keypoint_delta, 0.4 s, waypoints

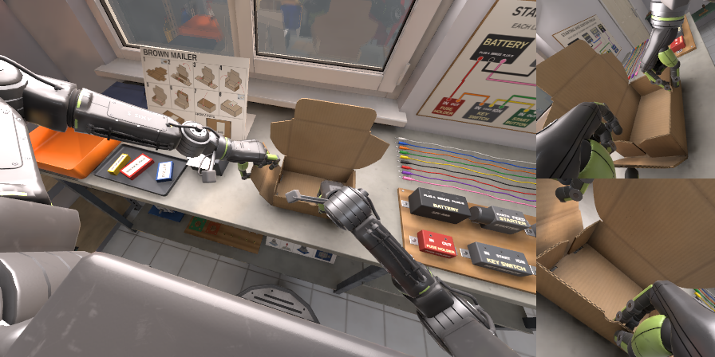R 157 534 278, 1 100 -1, 23 1 97, 0, tips 16 39 124, 26 52 126, 6 52 125, -10 43 56, -22 42 51. L -16 483 366, 29 95 6, -93 30 -23, 30, tips 17 -16 107, 16 -78 108, 6 -44 74, -10 -40 66, -21 -39 59. Base. Head 16 54. Camera 595, 0 81 58, 100 0 0

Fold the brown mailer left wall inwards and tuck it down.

R499501500501500499501500499t501525488i493484493m499494497r500499500l501498502 L558483482483503511495505503t499500500i500500500m500500500r500500500l501500499 B500500500
